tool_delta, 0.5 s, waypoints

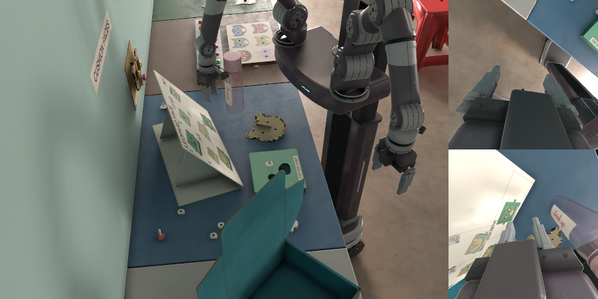R -122 1080 1409, 1 100 -1, 53 0 85, 40. L 403 966 843, 0 100 0, -44 0 90, 94. Base. Camera 1229, -5 70 71, 100 6 0

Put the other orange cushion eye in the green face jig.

R665540506504523460500 L500501500500500500500 B500500500
